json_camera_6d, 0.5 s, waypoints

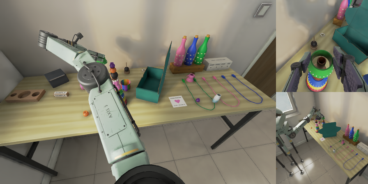R -235 -215 695, 71 7 70, 60 47 -65, 50. Base. Camera 546, 0 -72 -69
{"arm": {"position": [-0.235, -0.215, 0.695], "rotation": [0.374, -0.882, -0.286, 0.597, 0.465, -0.654], "gripper": 0.050}, "base": [0.000, 0.000, 0.000]}

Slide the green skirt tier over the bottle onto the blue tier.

{"arm": {"position": [-0.235, -0.163, 0.746], "rotation": [0.376, -0.882, -0.284, 0.596, 0.465, -0.654], "gripper": 0.042}, "base": [0.000, 0.000, 0.000]}
